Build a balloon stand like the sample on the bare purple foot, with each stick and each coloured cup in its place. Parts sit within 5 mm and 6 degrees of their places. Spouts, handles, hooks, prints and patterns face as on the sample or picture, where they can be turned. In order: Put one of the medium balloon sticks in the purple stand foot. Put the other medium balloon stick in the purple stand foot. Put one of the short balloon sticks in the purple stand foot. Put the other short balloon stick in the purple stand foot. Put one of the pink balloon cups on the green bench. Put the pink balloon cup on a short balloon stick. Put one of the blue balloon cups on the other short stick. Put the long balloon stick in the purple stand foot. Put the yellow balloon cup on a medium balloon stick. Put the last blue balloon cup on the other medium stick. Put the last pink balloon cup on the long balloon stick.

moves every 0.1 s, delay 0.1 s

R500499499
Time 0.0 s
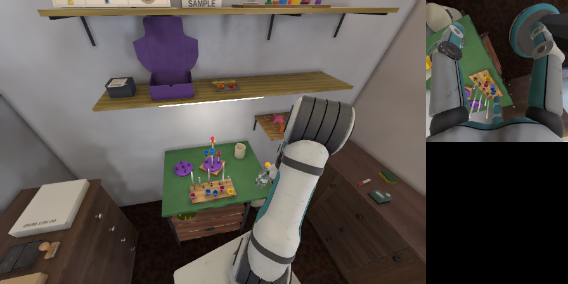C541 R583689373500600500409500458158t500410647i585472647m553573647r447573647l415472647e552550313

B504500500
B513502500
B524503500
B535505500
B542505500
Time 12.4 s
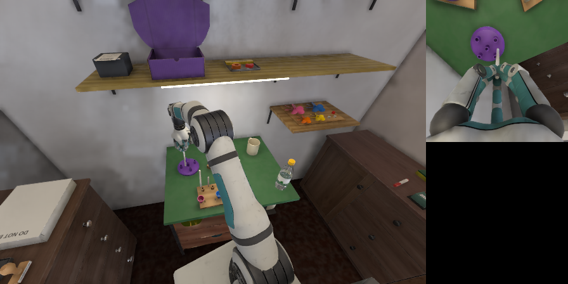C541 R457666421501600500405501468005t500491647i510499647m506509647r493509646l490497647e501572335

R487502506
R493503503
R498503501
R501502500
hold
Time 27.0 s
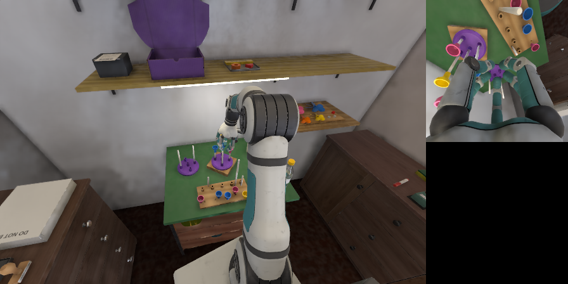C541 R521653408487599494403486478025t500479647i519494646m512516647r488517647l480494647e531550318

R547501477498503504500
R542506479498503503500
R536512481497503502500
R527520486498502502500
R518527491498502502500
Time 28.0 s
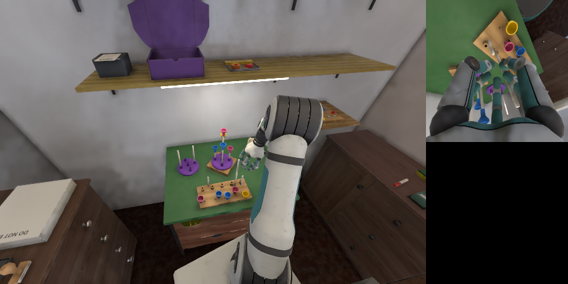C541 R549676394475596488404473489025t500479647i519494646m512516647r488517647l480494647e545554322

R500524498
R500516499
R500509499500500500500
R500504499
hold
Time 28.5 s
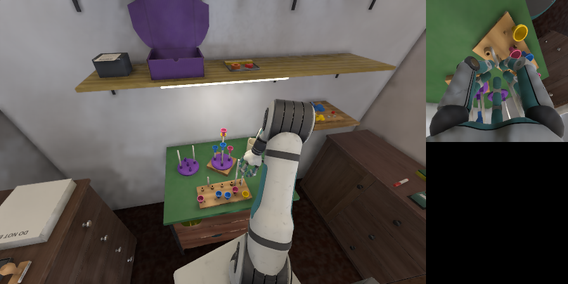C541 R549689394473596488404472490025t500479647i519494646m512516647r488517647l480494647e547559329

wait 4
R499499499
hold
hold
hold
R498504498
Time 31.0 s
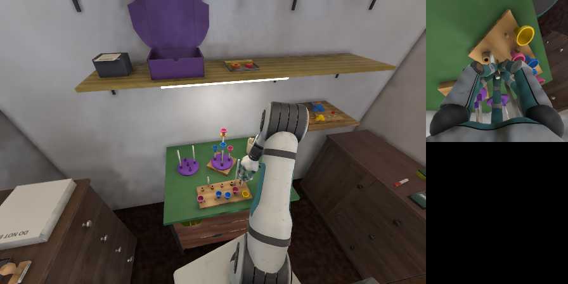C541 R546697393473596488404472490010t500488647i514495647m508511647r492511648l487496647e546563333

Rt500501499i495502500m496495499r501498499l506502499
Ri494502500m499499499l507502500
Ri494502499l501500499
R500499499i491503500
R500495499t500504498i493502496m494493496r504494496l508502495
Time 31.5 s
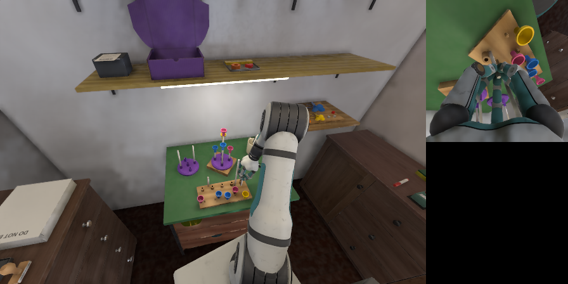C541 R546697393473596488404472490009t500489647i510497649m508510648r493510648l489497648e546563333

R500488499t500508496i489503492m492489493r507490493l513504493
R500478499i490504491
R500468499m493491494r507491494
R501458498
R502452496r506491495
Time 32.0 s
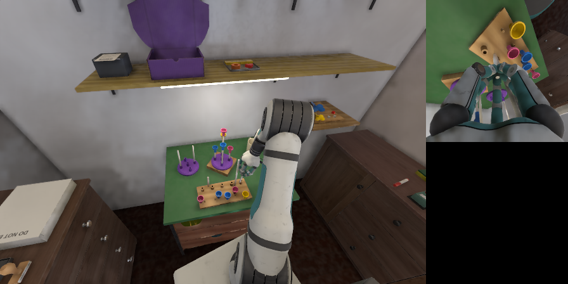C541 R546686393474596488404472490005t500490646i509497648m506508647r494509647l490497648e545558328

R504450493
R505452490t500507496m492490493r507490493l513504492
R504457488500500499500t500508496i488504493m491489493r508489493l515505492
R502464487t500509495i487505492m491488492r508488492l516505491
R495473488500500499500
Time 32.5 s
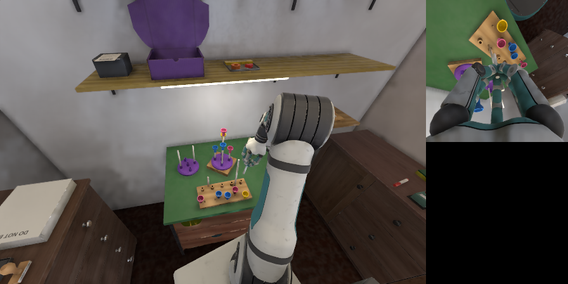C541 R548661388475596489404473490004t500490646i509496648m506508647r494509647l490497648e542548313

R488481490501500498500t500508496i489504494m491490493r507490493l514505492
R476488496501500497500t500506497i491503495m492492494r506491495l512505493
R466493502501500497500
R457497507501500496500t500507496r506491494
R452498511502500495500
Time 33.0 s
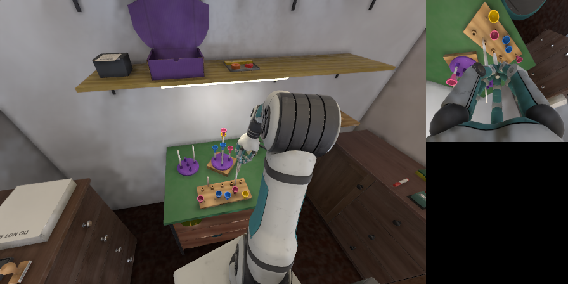C541 R536654387479597490403478490005t500490647i510496648m506508648r494509648l490497648e537544304

R450499515503500494500
R451500516503500494500m492491493l513505492
R452500517503500494500
R452501518503500495500
R452502519503500495500
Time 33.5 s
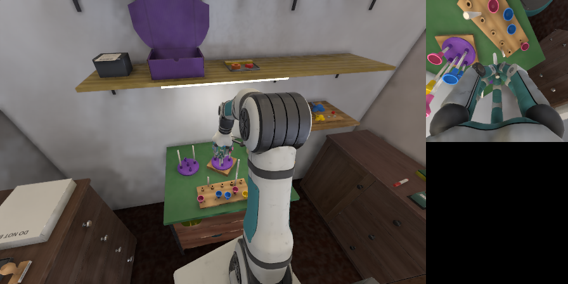C541 R509654395491600495401491489004t500490647i509496648m506508647r494509647l490497648e528545308

R453503520503500495500
R454504521503500496500
R455505521502500497500t501507496r506490493l514504491
R456506522t501507496i492504495r506491494l513504492
R457507524501500500500t501507496
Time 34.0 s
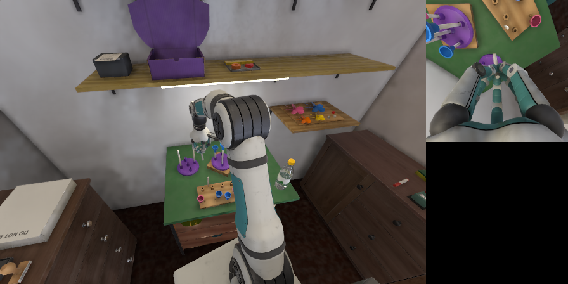C541 R483656407500600499401500489004t500490647i510496648m506508647r494509647l491496648e517552319

R459509526t501507496i491504495l514505492
R461511528t501508495i490504494m491490492r507489493l515505491
R464515530t501509495i489504493m490488491r508488492l516505490
R467518532t501510495l517506489
R473522534t501509495r508488491
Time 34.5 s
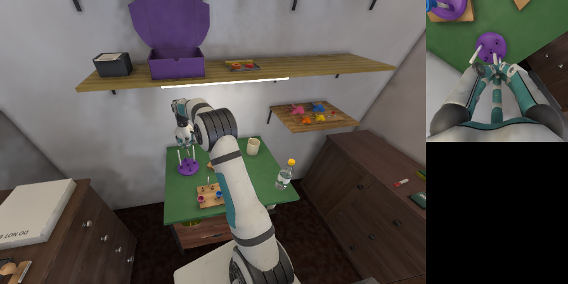C541 R461663423500600499401500489004t500490646i509496648m506508647r494509647l491496648e504568334

R479526534t501509494
R487529529t501509494
R493529523t501510494m489488490
R498525516t501509495
R501521509t501507497i492503495m491491494r505491495l513504492
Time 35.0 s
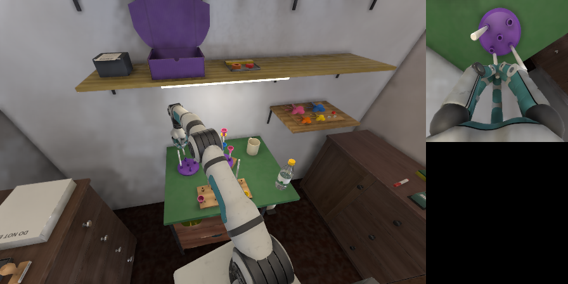C541 R452679438500600499401500489004t500490646i509496648m506508647r494508647l491497648e496595348

R502515504t501507497
R501510501t501507496m491491493
R501506500501500500500t501507496r506491494
R501503499t501507496
R502501499t501507496
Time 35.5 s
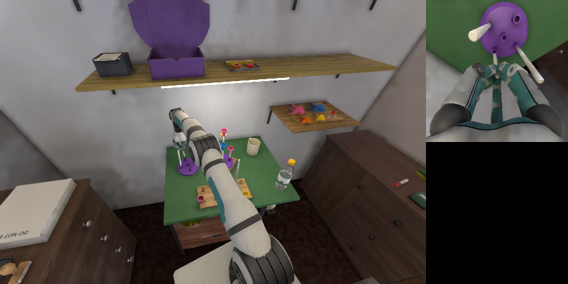C541 R452686441500600500401500489004t500490647i510496648m506508647r494508647l490496648e496603350

R502499499t501507496
Rt501507496
Rt501507496l513505492
R501499499t501507496
Rt501507496
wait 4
R503499499
hold
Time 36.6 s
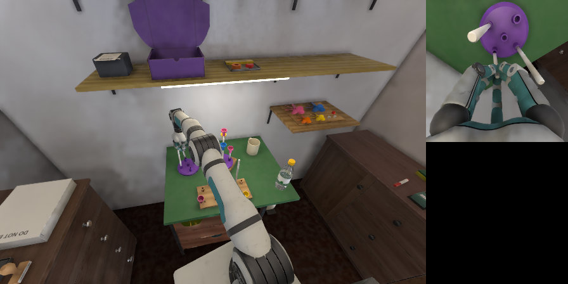C541 R452686441500600500401500489004t500490647i510496648m506508647r494508647l490496648e496603350

hold
hold
R501502499
R502506499
R502509500
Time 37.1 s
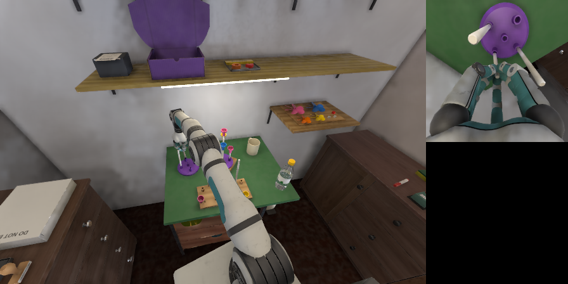C541 R452687441500600500401500489004t500490647i510496648m506508647r494508647l490496648e496603350

R503509500
R505509501
R507508501
R507512500t501508496i491504495m490489492r506490493l514505491
R505516500t501509495i490504494m490489491r507489492l516505490
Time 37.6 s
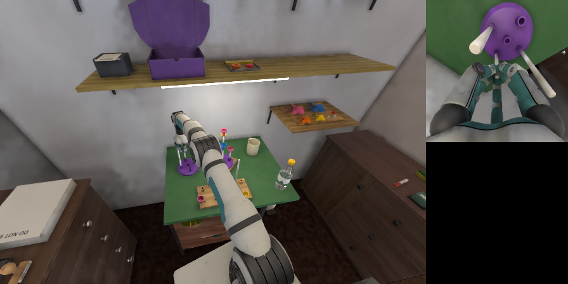C541 R454691442500600501401500489004t500490647i509496647m506507647r494508647l490496648e496605352

R503517499t501510494i489504493m489488490r508488491l517506489
R502517498t501510494r508489492
R501515498t502510494
R501514498t502510494i489504494
Rt502510494r507489492
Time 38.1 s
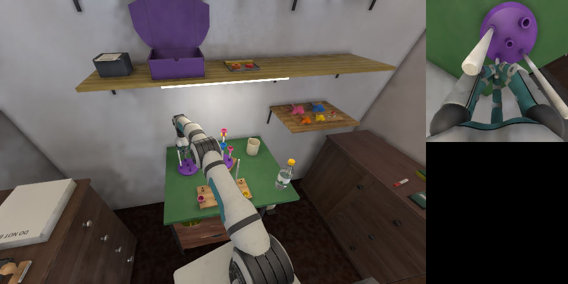C541 R454696442500600501401500489003t500490646i509496647m506507646r494508647l491496648e496608352

Rt500509495i486505491m491489492r508489492l515506491
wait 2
R502507498t500505498i493503497m495494497r504494497l508503496
R502505498t500500499i500500501m499500500r500499500l501500500
R502504497t500499500i501500500m500501500r500501500l499500500
R502502497m500500499r500500499
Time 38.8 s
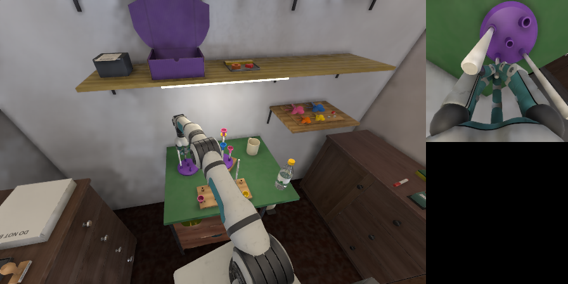C541 R454696442500600501401500489005t500489647i510496648m507508647r494509647l490496648e496608352

R502499498t500499500i501500499m500500499r500500499l499500499
R502495498m501501499r499501499
R502491499t500495499i505498499m503504499r497504499l496499499
R501486499t500490499i509498499m505508499r495507499l490497498
R501477499t500492500l492498499
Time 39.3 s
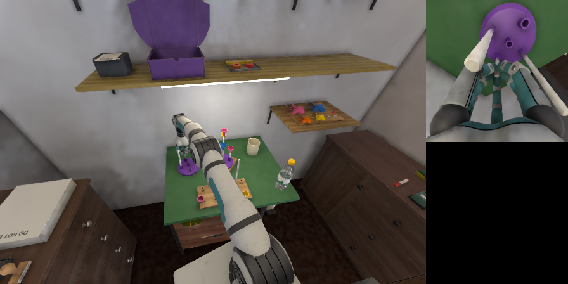C541 R455694442500600500401500489012t500486646i513495647m508510646r492511646l487495647e496606352

R501468498t500496501i505499500m503505501r497504501
R503462494l498500501
R506460489
R510465483
R515475476500501500500
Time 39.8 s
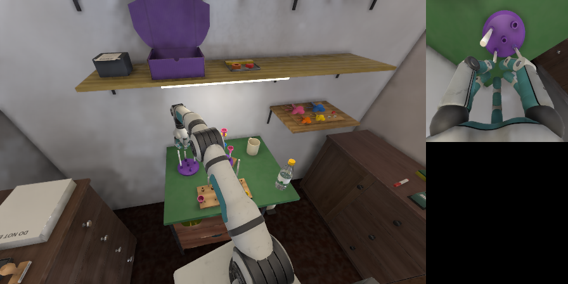C541 R456676438500600500401500489025t500480647i519494646m512517647r488517647l480493647e498595348

R521486469500504500500
R526494463499506500500
R530501459499507500500
R532506459500507500500
R533511460500508500500
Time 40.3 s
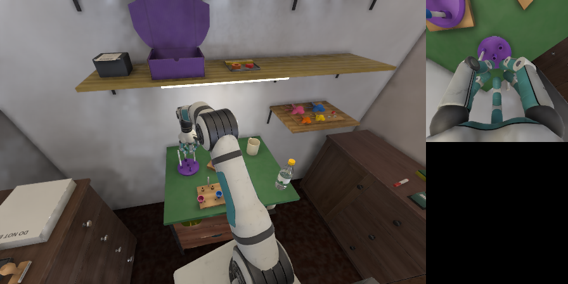C541 R469672420500600501400500498025t500480647i519494646m512517647r488516647l480493647e505570335

R533514461499509500500
R532517463499509500500
R532519465499508499500
R530519468499507499500
R527517472500506500500
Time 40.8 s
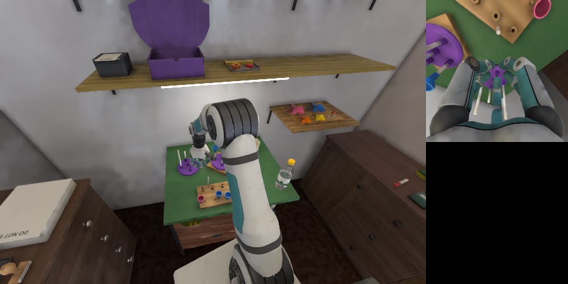C541 R486681400500600500401500514025t500480647i519494646m512517647r488516647l480493647e513557325

R522514478500504500500
R517511483499502500500
R512508489
R508505493500501500500
R504502496
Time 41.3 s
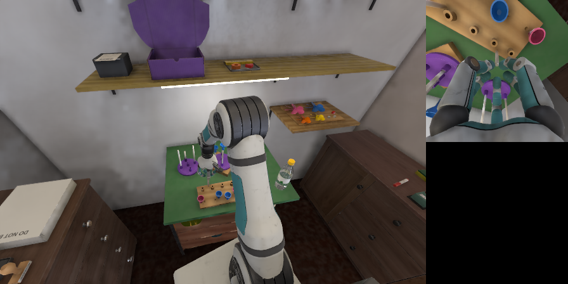C541 R495688391500600500402500519025t500480647i519494646m512517647r488516647l480493647e517554321

R502500498
hold
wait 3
R500499500
hold
hold
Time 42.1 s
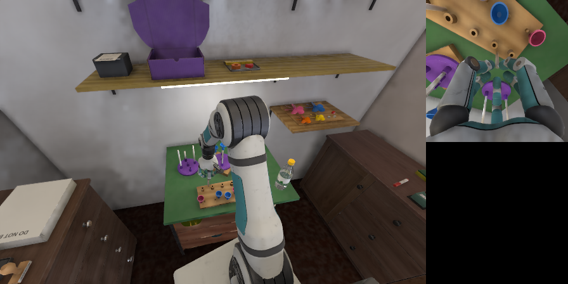C541 R496688390500600500402500520025t500480647i519494646m512517647r488516647l480493647e518554321

hold
R501505499
R501511499
R501515500
R500516500
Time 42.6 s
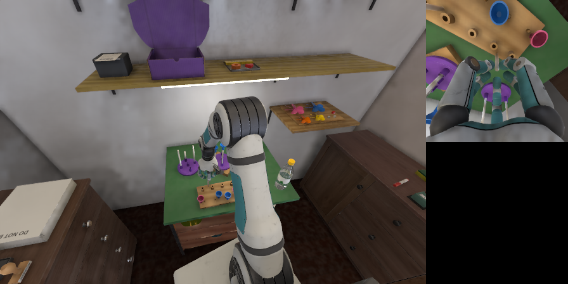C541 R496692390500600500402500520025t500480647i519494646m512517647r488516647l480493647e517555323

R501514499
R501508499
R501503499
hold
hold
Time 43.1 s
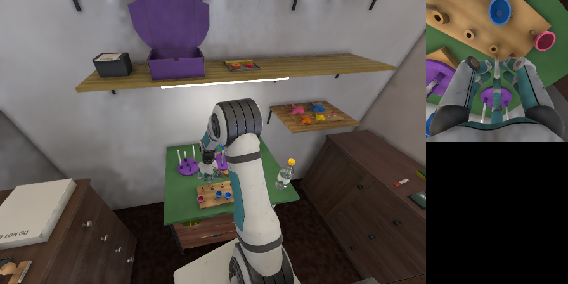C541 R496697390500600500402500520025t500480647i519494646m512517647r488516647l480493647e516558326

R501500500t500502500i499501500m499498500r501498500l503501499
Rt500506500i496502500m497496500r503496500l506502499
R501500499r503496500
Rt500506500i495501500m496496500r503496500l505502500
Rt500506500i495501500m496496500r503495500l504502500
Rt500506500i495501500m496495500r503495500l504502500
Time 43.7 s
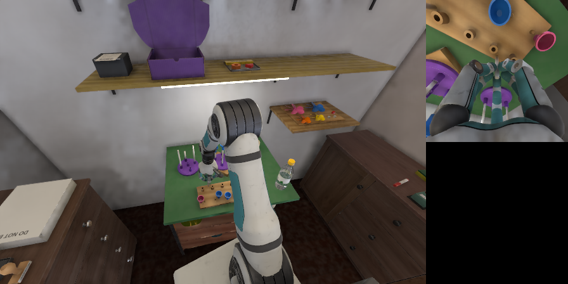C541 R496697390500600500402500520014t500486647i515495647m509513647r491512647l486495647e516558326

Rt500506500i495502500m497495500r504495500l505501500
Rt500506499i495502500m496495499r504495499l505501500
Rt500501499i494502500m499498499r501499499l506502500
R501499500t500501498i492502501l508502501
R501495500t500505497i493502500m497495497r504495497l506501498
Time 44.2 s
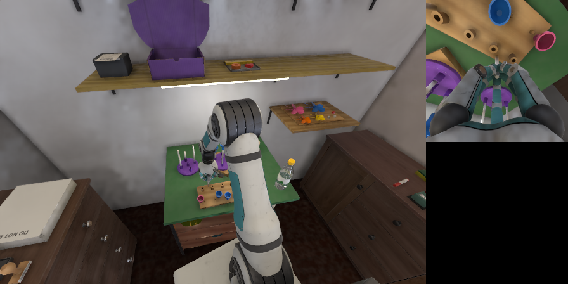C541 R496697390500600500402500520007t500490648i510497648m507510648r493510648l489497649e516558326

R501490499t500509496i492502493m493491494r507490494l508502493
R501484499t500512495i487504489m491487492r509487492l513504489
R500481499t500512494i485504488m490486491r510486491l515505489
R499484501i486504490l514504491
R497489504500501500500
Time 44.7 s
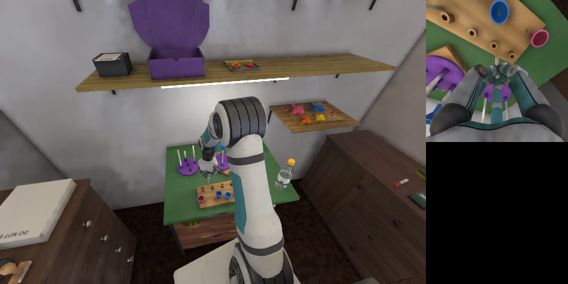C541 R495690390500600500402500520004t500491648i509497648m506509648r493509648l490497648e517555323

R490491511500504500500i487504491r511487490
R483491517500506500500
R476491525500510500500t500512493i488504492m490487490l512503492
R470491530500514500500
R466492532500515500500
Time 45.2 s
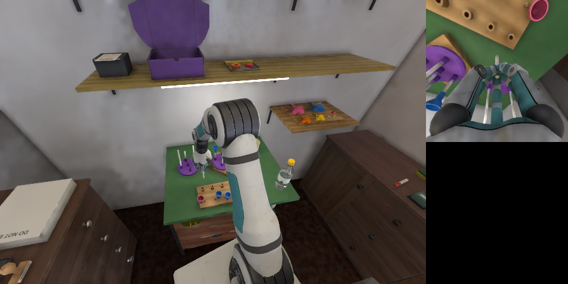C541 R486686400500600500405500532004t500491648i509497647m506508648r493509648l490497647e514557325

R466493532500514500500
R470496529500510501500i489504493l512503493
R475499525501505501500t500513493r511486489l515504491
R481500520
R485501515i490504494
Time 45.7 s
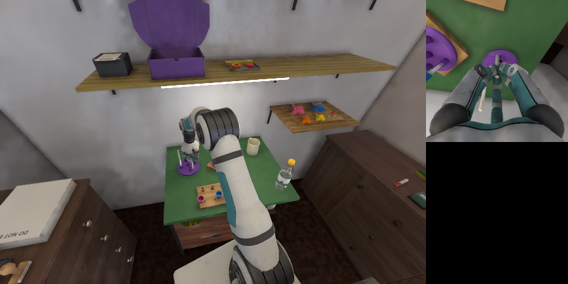C541 R469684416500600500413500549004t500491648i509497647m506508648r494509648l490497647e506568334

R491503510
R496504505
R499503501
R500502500
hold
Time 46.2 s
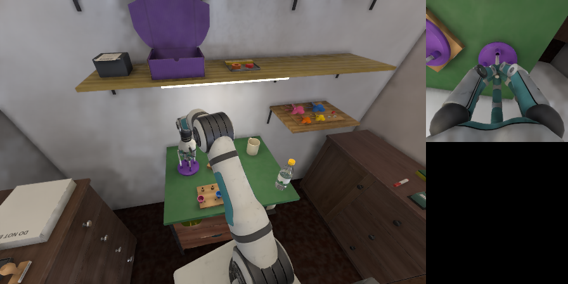C541 R465686420500600500413500549004t500491648i509497647m506508648r494509648l490497647e503574338

hold
hold
Rt500514492m489486489r511485489
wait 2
R502502498
R502506498
R502508498
R501509499
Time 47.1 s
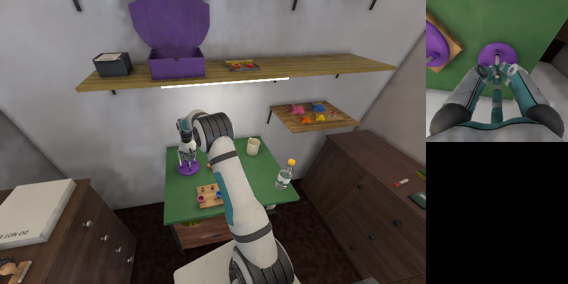C541 R466687419500600500413500549004t500491648i509497647m506508648r494509648l490497647e503574338

R500510500
R500510500
R501513499
R501516499
R501517499
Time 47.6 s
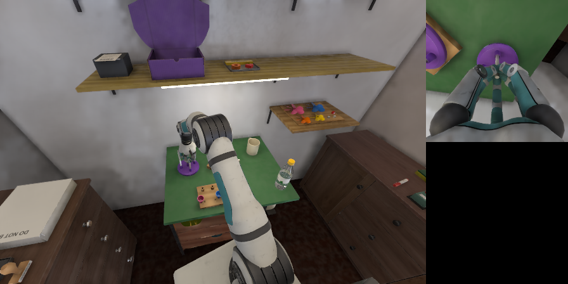C541 R465691420500600501413499549004t500491648i509497647m506508647r494509648l490497647e502577340

R502517498
R502515498
R502513498
Rm490486490r511484488
Rt500512493i487505491m491488491r509487490
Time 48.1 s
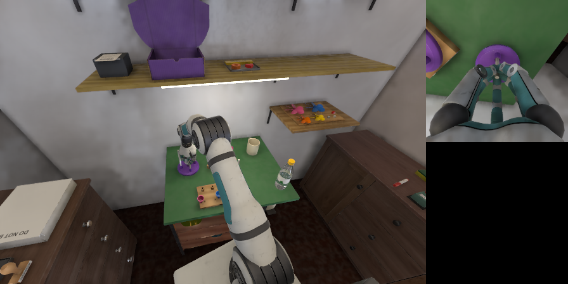C541 R465696421500600501413499549004t500491648i509497647m506508647r494509648l490497647e501579342

hold
R502509498
Rt500509496i490503495m493491494r507490494l511503494
R502507498t500503498i497501498m498497498r503496498l504501498
R502505498t500499500i501500500m500500501r500500501l499500500
R502503498m500501500r500501500
R501501498t500499500i501500500l499500500
R501497499t500499500i501500500m500500499r500501499l499499500
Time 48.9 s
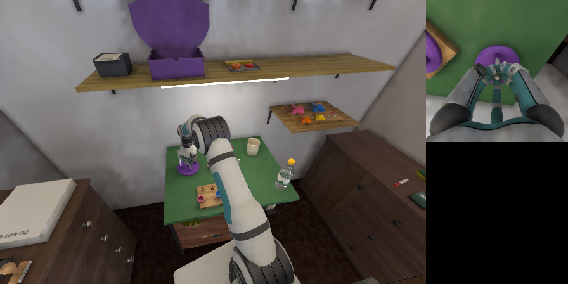C541 R465696420500600500413500549007t500490648i510497647m507510648r492510649l489497647e501579341

R501495499t500497500i503499500m501502499r499502499l497499500
R502491499t500492499i507498499m503505499r497505499l493498499
R502487499t500491499i509497500m505507499r495507499l492497500
R501484499t500490499i510497500m506508499r494508499l490496499
R501484498t500490500i511497501m507509500r494509500l490496500
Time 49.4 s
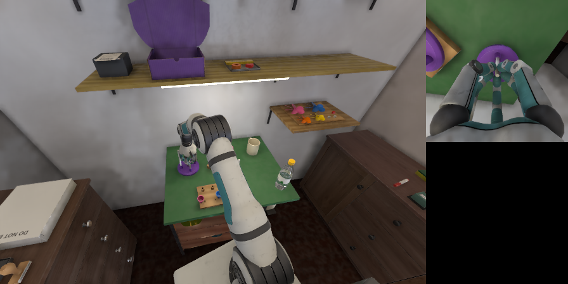C541 R465693420500600500413500549018t500483647i515495646m510513647r490514647l484495647e502577340

R503485493t500490500i511497500m507509500r493509500l489496500
R506486485t500491499i510497500m506508500r494508500l490497500
R509487474500501500500t500494500i506498500r497505500l494498500
R513489464
R517495457499502500500
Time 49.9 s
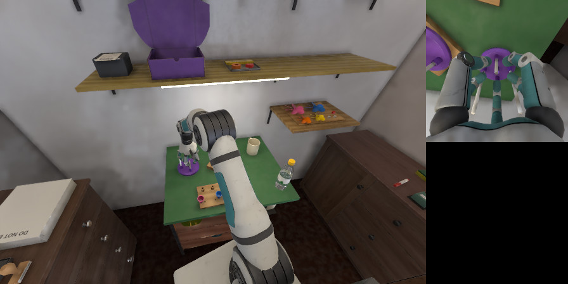C541 R467686413500600501413500549046t500469646i529491647m518525646r482525646l470490646e504569334

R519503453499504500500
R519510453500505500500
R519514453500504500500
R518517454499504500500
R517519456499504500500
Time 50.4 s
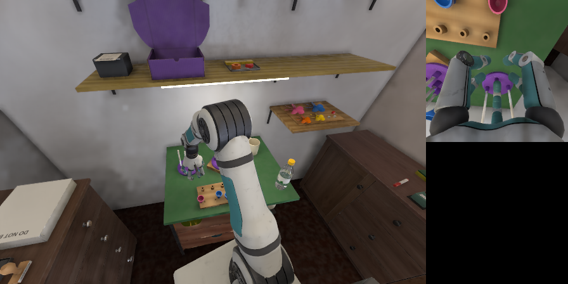C541 R477688388500600501416499555048t500468647i530490647m519526646r482526646l469490646e509556321

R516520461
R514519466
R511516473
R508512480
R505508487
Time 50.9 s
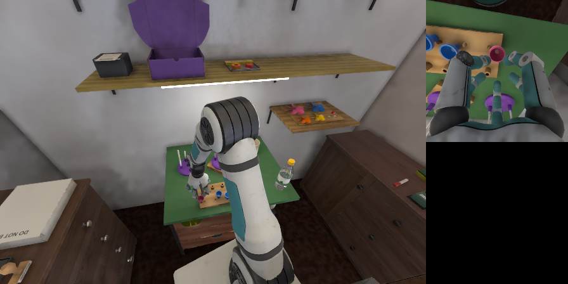C541 R484699369500600500418500558048t500468647i530490647m519526646r482526646l469490646e511553317

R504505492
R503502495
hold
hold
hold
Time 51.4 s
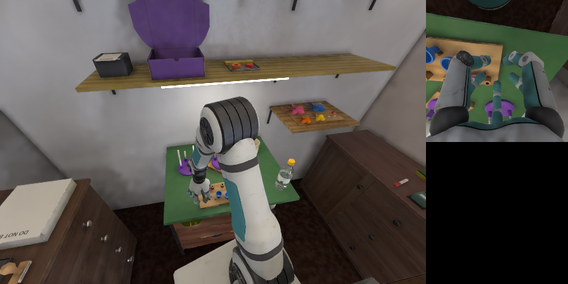C541 R486702364500600500418500558048t500468647i530490647m519526646r482526646l469490646e511553317

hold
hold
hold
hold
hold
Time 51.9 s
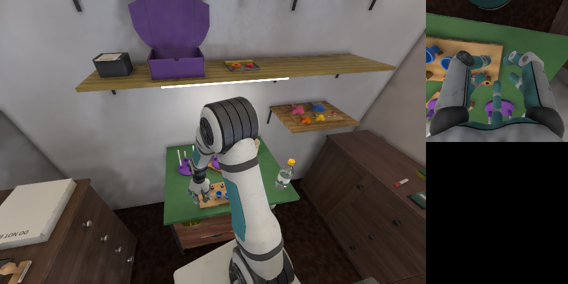C541 R486702364500600500418500558048t500468647i530490647m519526646r482526646l469490646e510553317

R502499502500499500500t500497500i503499500m501502501r498502500l498499500
R503498504500496499500t500494500i506498500m503505501r496505500l495498500
R505498507500493499500t500491500i509497500m505507500r494507500l491497500
R506498509499489499500t500489500i511496500m506509500r493509500l489497500
R507498511499485498500t500489500i511496500m507510500r493510500l489496500
R507498512499483498500t500490500i510496500m507509500r493509500l490497500
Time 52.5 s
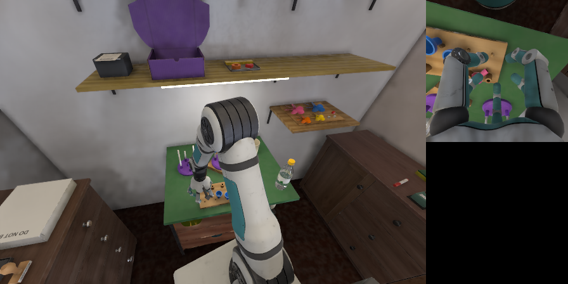C541 R487701367501600499413502549064t500459647i538488647m523532647r477532646l462487647e511553318

R507498511498483498500i507498500
R507498511498483498500l496499500
R506499510498482498500
R506499509498482498500r500501500
R506500509498482498500
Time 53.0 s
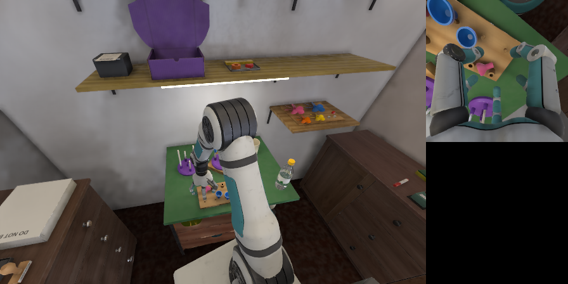C541 R490701374506600497402506517085t500450647i548485647m530541647r470541646l452485647e511555321

R506500509497482498500
R505499509497483498500
R505500508497483498500
R505500508497482499500
R506500508497482499500
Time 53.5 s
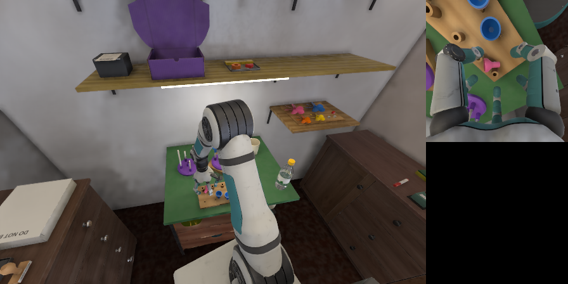C541 R493701379511599494402510483085t500450647i548485647m530541647r470541646l452484647e511558325

R506500509497483499500
R505501509497483499500
R505501510497482499500
R506501509496482499500
R507501510496483499500
